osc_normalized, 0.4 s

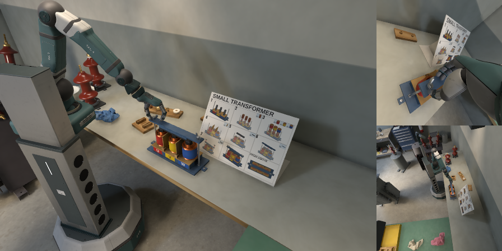R 148 -438 185, 0 0 -100, 16 -99 0, 39, tips 11 22 124, 21 76 125, 4 75 125. Base. Camera -732 -926 814, 77 28 -57, 32 -95 -4

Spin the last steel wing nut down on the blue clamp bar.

[0.143, -0.023, 0.000, -0.003, 0.006, 0.078, 0.06, 0.023, -0.017, -0.001, 0.000, 0.000, 0.000, 0.000, 0.000, 0.000, 0.000, 0.000, 0.000]
